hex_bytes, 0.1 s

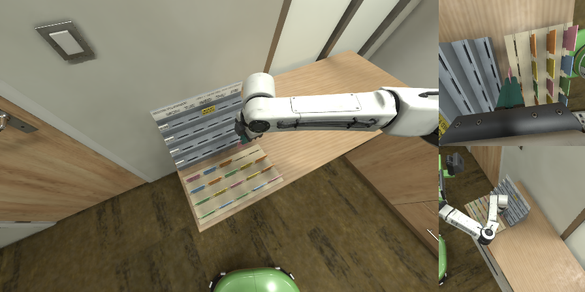R 96 479 281, 0 100 0, 44 0 -90, 1. Base. Head -4 62. Camera 596, 0 88 47, 100 0 0

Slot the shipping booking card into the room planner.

87F7477CC800800800FFF800800800800800
